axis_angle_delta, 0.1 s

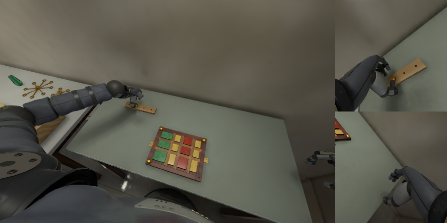R 358 -443 165, 0 0 -100, 94 35 0, 54, tips 15 12 124, 24 81 126, 6 81 126, -10 40 66, -21 39 59. L 550 329 64, 0 0 -100, -100 1 0, 20, tips 16 -22 107, 17 -71 108, 6 -43 74, -10 -40 66, -21 -39 60. Base. Camera 121 21 634, 58 17 -80, 28 -96 0

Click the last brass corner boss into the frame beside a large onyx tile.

right position: 0.0 0.0 0.0; thumb: 0.0 0.0 0.0; index: 0.0 0.0 0.0; middle: 0.0 0.0 0.0; ring: 0.0 0.0 0.0; little: -0.1 0.0 0.0
left position: 0.6 2.3 -2.2; rotation: 0.71 -0.60 0.38 0.2; gripper: 2.0; thumb: 0.0 0.0 0.0; index: 0.0 0.0 0.0; middle: 0.0 0.0 0.0; ring: 0.0 0.0 -0.1; little: 0.0 0.0 0.0
base: 0.0 0.0 0.0
